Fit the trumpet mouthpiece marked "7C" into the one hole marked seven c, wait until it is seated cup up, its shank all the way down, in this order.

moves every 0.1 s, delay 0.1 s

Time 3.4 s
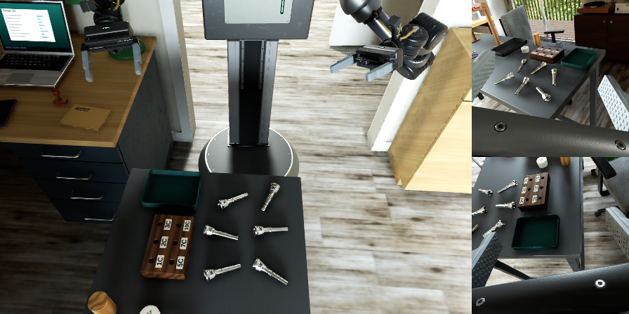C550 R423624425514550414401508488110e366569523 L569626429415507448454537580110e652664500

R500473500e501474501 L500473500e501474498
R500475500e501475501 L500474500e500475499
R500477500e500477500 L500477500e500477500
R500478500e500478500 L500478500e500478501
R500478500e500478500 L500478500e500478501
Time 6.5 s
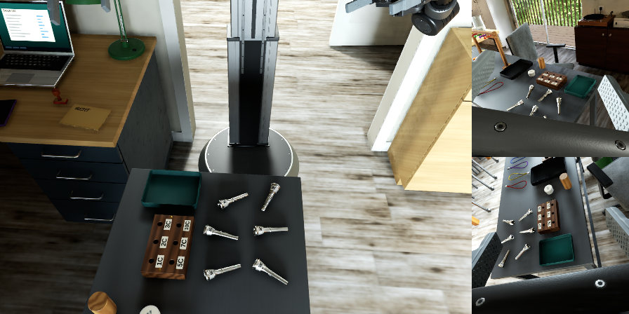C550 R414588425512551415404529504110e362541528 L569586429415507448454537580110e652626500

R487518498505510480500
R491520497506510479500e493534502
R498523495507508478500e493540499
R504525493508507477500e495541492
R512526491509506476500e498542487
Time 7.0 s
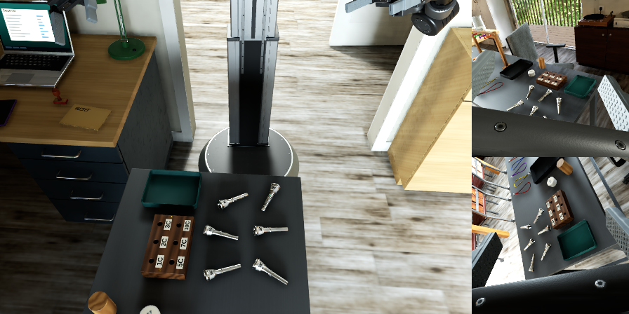C550 R411599424519554418423560522110e358560529 L569586429415507448454537581110e652626500

R521526490510505476500e500541480 Le500500500
R529525488511503476500e502540474
R538521485511500478500e505533467
R543521486512498480500e510529461
R549516485513497482500e512524456
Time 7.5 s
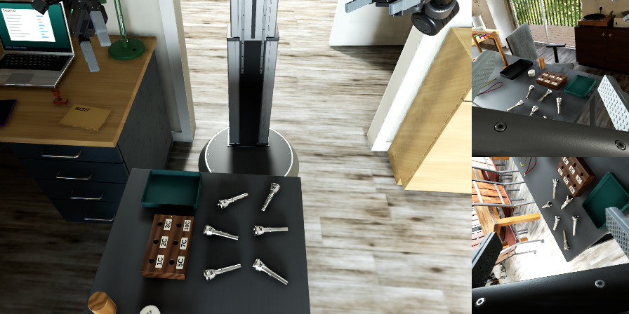C550 R426610417538557427453580537110e360578514 L569586429415507448454537580110e652626500

R553514487514496484500e515518453
R556510489514495486500e518509451
R555508491514494490500e520501450
R552504493514494493500e522495451
R549502495514494496500e524489452
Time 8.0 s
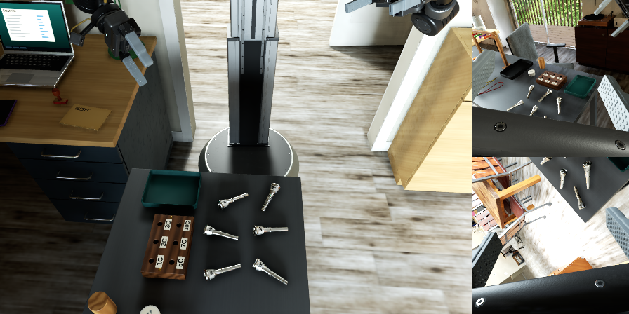C550 R453616411557562445466578553110e368582490 L569586429415507448454537580110e652626500

R544501497513495499500e524482456
R538500498512496502500e525477459
R532499499511497504500e525473463
R526498499509498505500e524471468
R520499499508499506500e523470473 Le501500500
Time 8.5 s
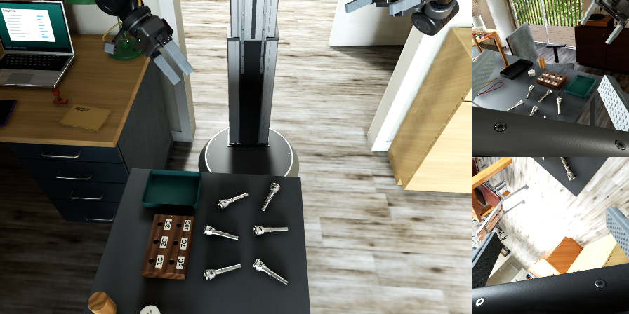C550 R471616409558572462461565565110e380571470 L569586429415507448454537581110e652626501

R515497499507500507500e521469478
R511497499506501507500e522471481
R508496498504501507500e519474485
R504498498503501506500e516479489
R502498499503501505500e513481492
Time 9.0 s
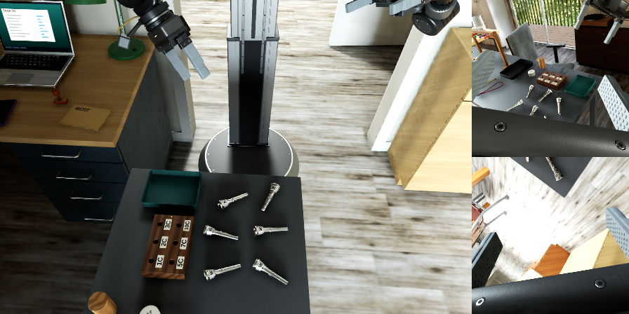C550 R476615408549582469455554571110e390558461 L569586429415507448454537580110e652626501

R500498499502502504500
R500498499501501503500
hold
hold
hold
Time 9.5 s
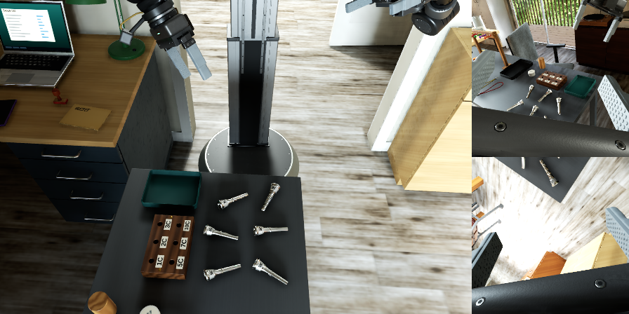C550 R476614408545584470454551573110e392554460 L569586429415507448454537580110e652626501

L500501500
R501504500e501502500 L500505500e499506499
R501511500e501508500 L500510500e499512499
R500518500e501516500 L500517500e500518499
R500522500e500522500 L500522500e500522501
R499528500e500526500 L500528500e499526503
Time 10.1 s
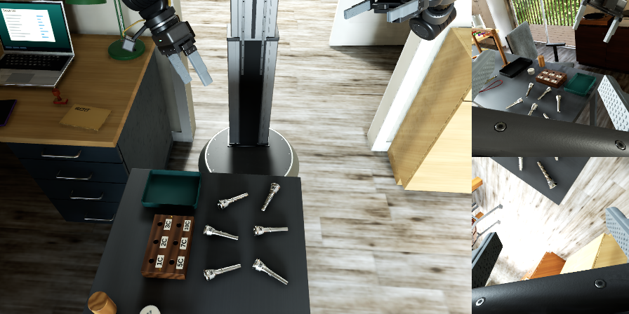C550 R477621408545584470454550573110e393559460 L569593429415507448454537581110e652633501

R500527500e500526499 L500527500e499526503
R500525501e500524500 L500525500e500524501
R500523500e500524500 L500524501e500524501
R500524500e500524500 L500524501e500524500
R500523500e500524500 L500523500e500524500
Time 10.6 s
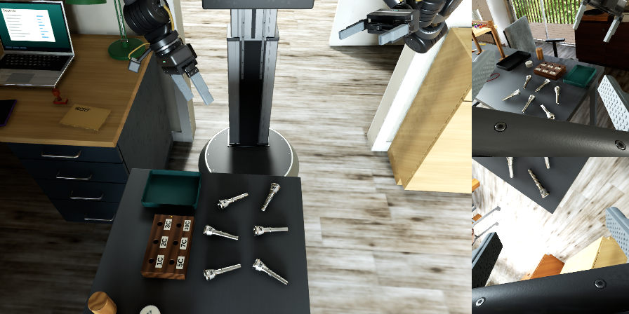C550 R477633408545584470454551573110e392572460 L569606429415507448454537580110e651645502

R500523501e501523500 L500523500e500523499
R500523500e500523500 L500523500e500523500
R500523500e500523500 L500523501e500523500
R500522500e500523500 L500522500e500522500
R500521501e500522500 L500521500e500522499
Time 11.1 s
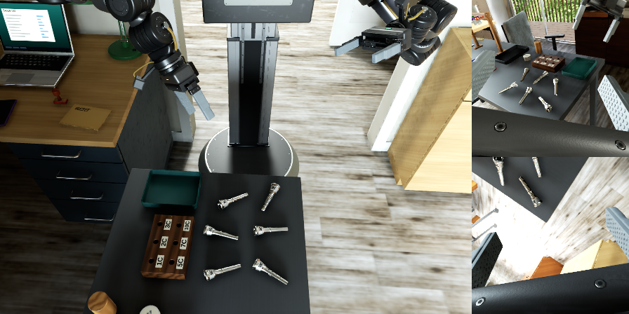C550 R477645408545584470454551573110e392583460 L569617429415507448454537580110e651656502

R500522500e500522500 L500522500e500522499
R500522500e501522500 L500522500e500522500
R500522500e501522500 L500522500e500522500
R500521500e500522500 L500521500e501521499
R500518500e501520500 L500518500e502520497
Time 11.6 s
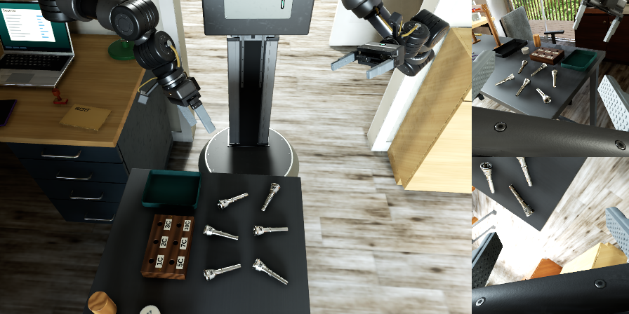C550 R477656408545584470454551573110e393594460 L569628429415507448454537581110e651667501

R500512500e501514500 L500512500e502514496
Re501507500
L500501501
hold
hold
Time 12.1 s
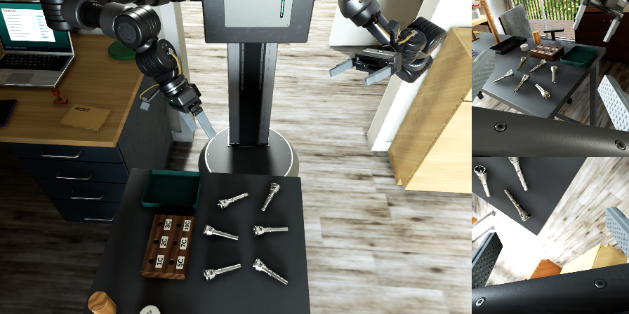C550 R477659408545584470454551573110e393598460 L569631429415507448454537580110e652671500

hold
R502503490502501500460
R504506479505501501460
R508510465508500501460
R510514456510500501460
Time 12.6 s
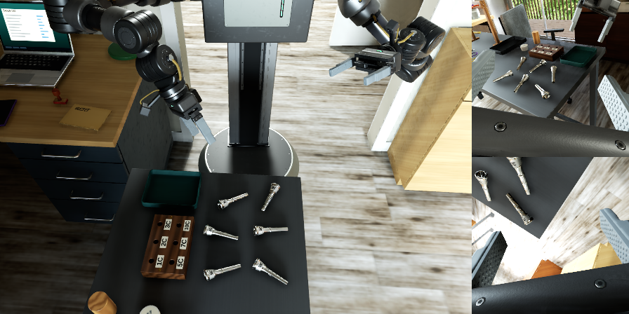C550 R478661401544586475454546576084e399599455 L569631429415507448454537580110e652671500

R512517452511500501460
R511520453513500502467
R511522459514500502500e571498472
R511523466514501502500e578497477
R509523474513501503500e582504482
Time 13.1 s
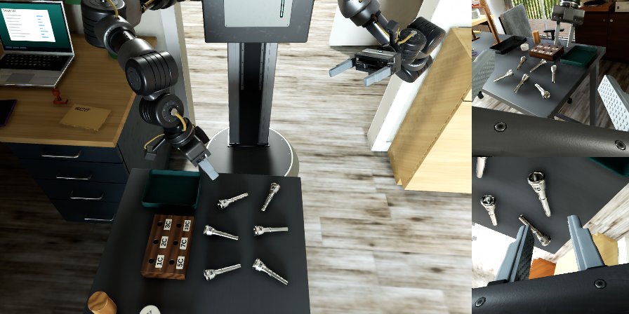C550 R483671379543590496453526584037e430599441 L569631429415507448454537580110e652671501

R508523482513501502500e583518488
R506520489511501502500e571527495
R505515494508500501500e547528497
R503508498504500501500e525519501
Re510509500
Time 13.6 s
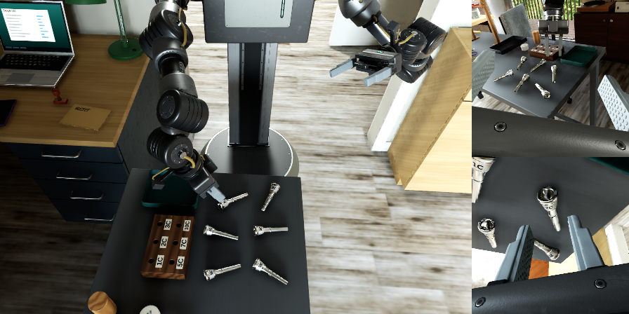C550 R486679374541591511453510588037e459609437 L570631429415507448454537581110e652671500

hold
R499501500
hold
R500501500
R504503502
R507507504
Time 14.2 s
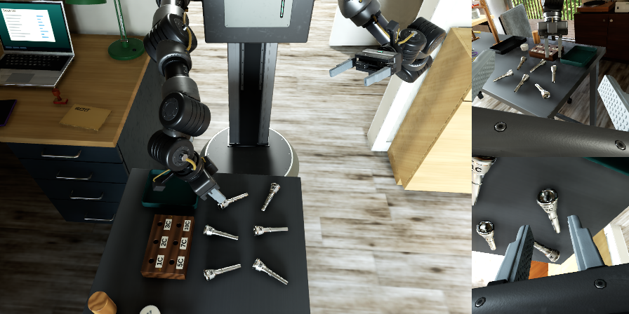C550 R486680374541591511453510588037e459610437 L569631429415507448454537580110e652671500

R512512506
R514516506
R514518506
R512519505
R509518504
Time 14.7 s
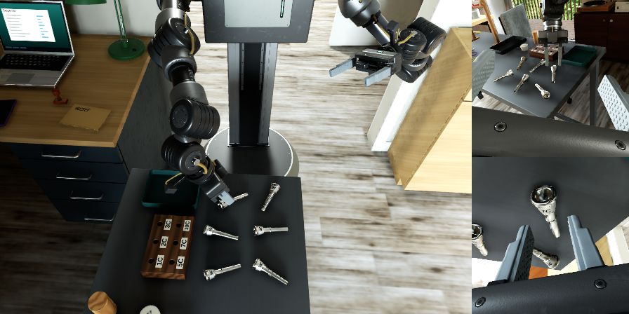C550 R493688377541591511453510588037e461613437 L569631429415507448454537580110e652671500

R506516502
R504511500
R502509500
R501505500
hold
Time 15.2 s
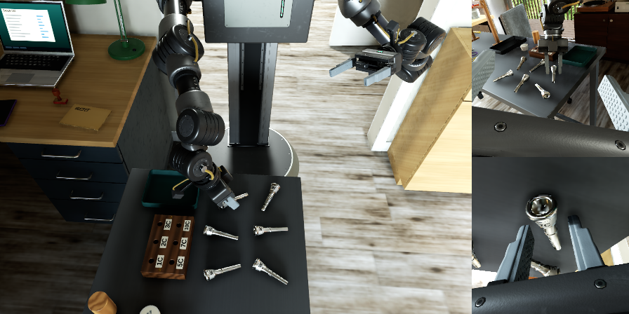C550 R495693377541591511453510588037e463617438 L569631429415507448454537580110e652671500

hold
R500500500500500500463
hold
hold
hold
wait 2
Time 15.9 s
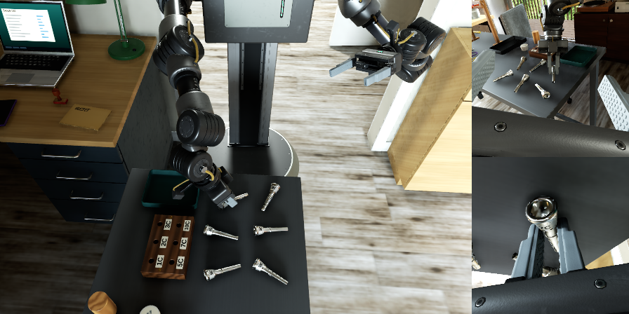C550 R495693377541591511453510588014e463618438 L569631429415507448454537580110e652671500

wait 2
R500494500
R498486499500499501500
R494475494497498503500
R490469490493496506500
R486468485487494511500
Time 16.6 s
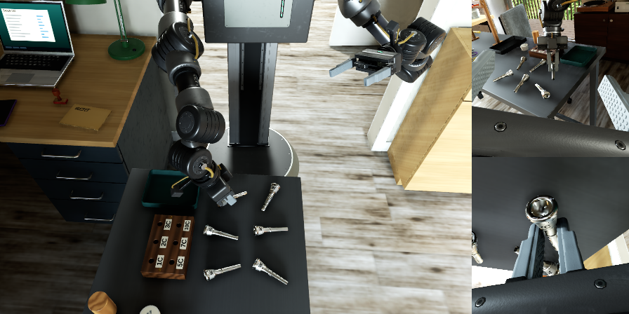C550 R493687376538592509451511587015e462611437 L569631429415507448454537581110e652671500

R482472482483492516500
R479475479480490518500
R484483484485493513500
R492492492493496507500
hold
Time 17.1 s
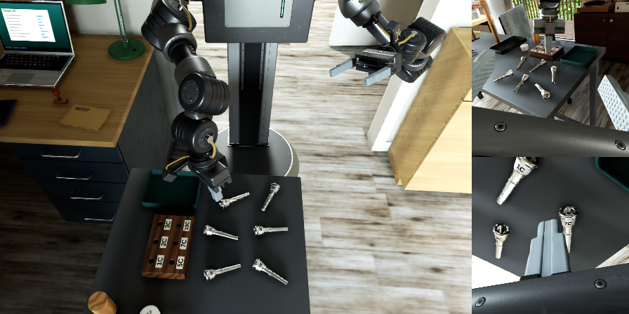C550 R485675368516598488438519576000e459599438 L569631429415507448454537580110e652671500

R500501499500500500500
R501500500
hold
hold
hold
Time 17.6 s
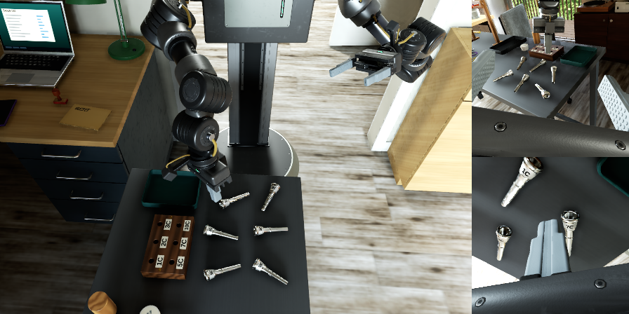C550 R485675368515598488437519575000e459599438 L569631429415507448454537580110e652671500

R501501502503501499537
R503502504505503497500
R505503505506503496500
R505503506506503496500
R506505508507504496500
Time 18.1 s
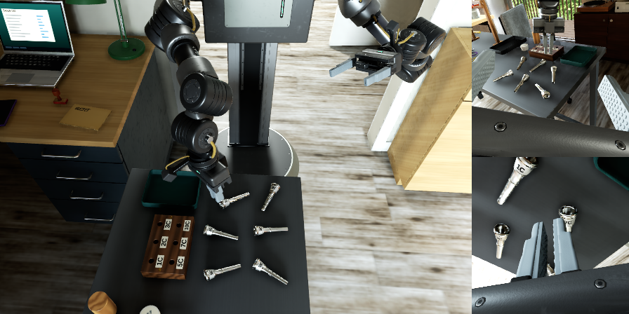C550 R487676369519598493440517578023e463602438 L569631429415507448454537580110e652671500

R508506510508505495500
R509509511510506494500
R509510511511506493500
R509513510512506493500
R509514510511505494500
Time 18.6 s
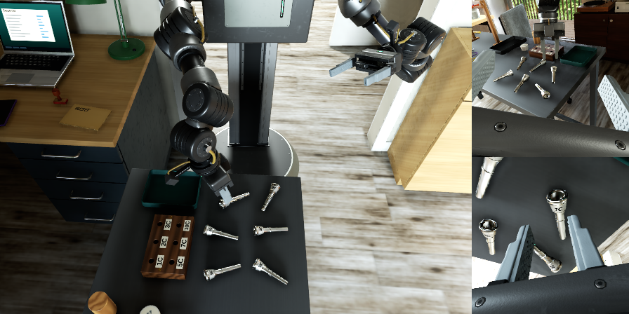C550 R491680374529596506449509586037e467609438 L569631429415507448454537580110e652671500

R509519509507503496500e500515500
R509522508503502498500e496509499
R507522506501501499500e497509499
R505519504e500510499
R504515502
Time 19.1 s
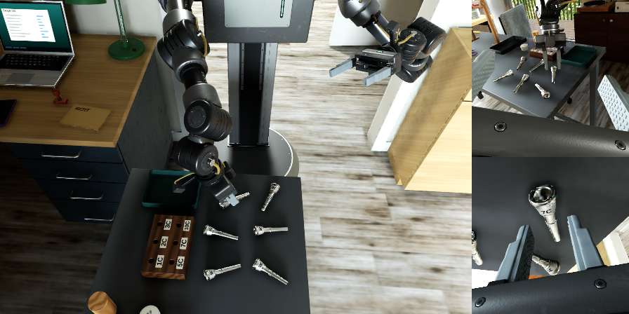C550 R495690378534593514454504588037e467615438 L569631429415507448454537580110e652671500

R503510501
R501506500
R500503500
hold
hold
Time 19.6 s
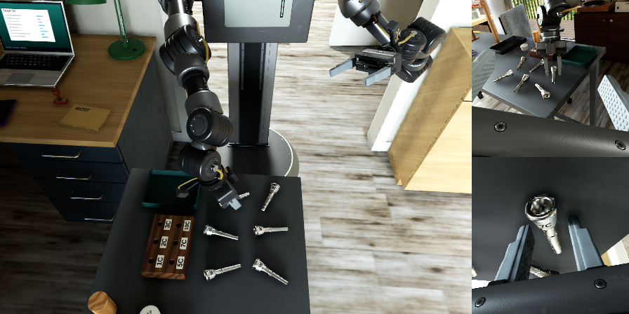C550 R496694378534593514453504588037e467617438 L569631429415507448454537580110e652671500

hold
R500500500500500500463
hold
hold
hold
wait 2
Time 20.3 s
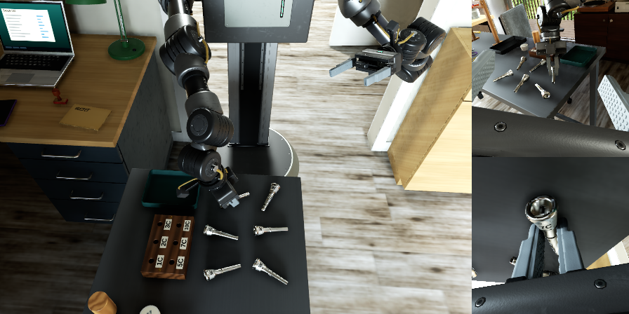C550 R496694378534593514453504588014e467618438 L569631429415507448454537580110e652671500

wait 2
R498489499
R496478496499499501500
R491469491494497505500
R488470489490495508500
R486472486487493511500
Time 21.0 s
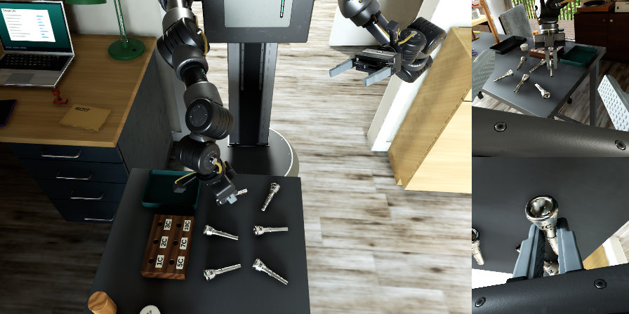C550 R493684375528596508450507586014e466609438 L569631429415507448454537580110e652671500

R486479486487493512500
R486483485486493512500
R485485485486493512500
R484485484486492512500
R484486483486492512500e493488501
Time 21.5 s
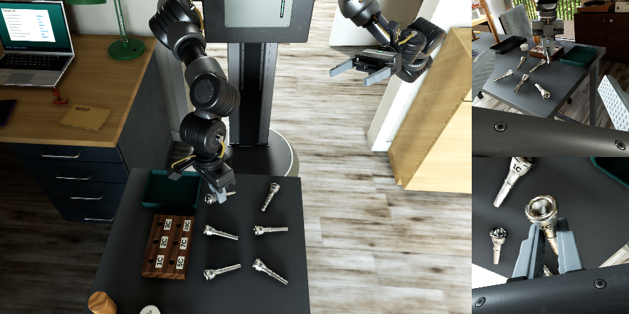C550 R486675368508599488437514577014e464597439 L569631429415507448454537581110e652671500

R483488483486493512500e491494500
R483490483486493512500
R483491483486493512500
R483491482486493512500e485495501
R483493483486493512500
